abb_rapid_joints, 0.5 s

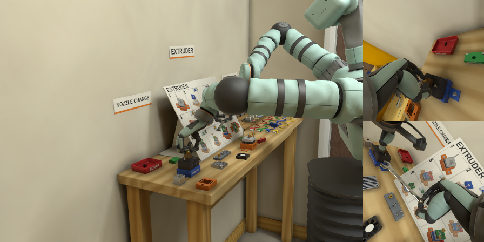R joints 138 66 -122 127 83 -59 109, 502 -138 122, -1 0 -100, 99 10 -1, 0, tips 15 29 91, 15 49 92, 5 29 64. L joints 103 38 -84 93 104 -123 162, 579 78 66, 0 1 -100, -73 -68 -1, 5, tips 14 -27 91, 15 -52 92, 6 -36 62. Torso joints 165. Base. Camera 296 1050 404, 29 -93 -22, -96 -29 -4
T_ROB_R: MoveAbsJ [138.0,65.6,-121.8,126.9,82.6,-58.7,108.6], vmax, fine, tool0;
T_ROB_R: g_MoveTo 0.0;
T_ROB_R: Set_thumb [15.2,28.6,91.0];
T_ROB_R: Set_index [15.4,48.9,92.1];
T_ROB_R: Set_middle [4.6,28.9,64.0];
T_ROB_L: MoveAbsJ [103.0,37.9,-83.6,93.1,104.5,-122.6,161.8], vmax, fine, tool0;
T_ROB_L: g_MoveTo 4.6;
T_ROB_L: Set_thumb [14.4,-27.0,90.8];
T_ROB_L: Set_index [14.8,-52.4,91.7];
T_ROB_L: Set_middle [5.7,-36.1,61.9];
Set_torso [164.7];
Set_base [0.0,0.0,0.0];

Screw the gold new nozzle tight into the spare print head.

T_ROB_R: Set_thumb [18.7,54.6,70.1];
T_ROB_R: Set_index [21.5,24.7,70.3];
T_ROB_R: Set_middle [4.6,28.9,64.2];
T_ROB_L: MoveAbsJ [103.0,37.9,-83.7,93.0,105.1,-122.7,161.7], vmax, fine, tool0;
T_ROB_L: g_MoveTo 0.0;
T_ROB_L: Set_thumb [14.4,-32.0,90.8];
T_ROB_L: Set_index [15.9,-46.0,91.9];
T_ROB_L: Set_middle [5.7,-36.2,61.5];
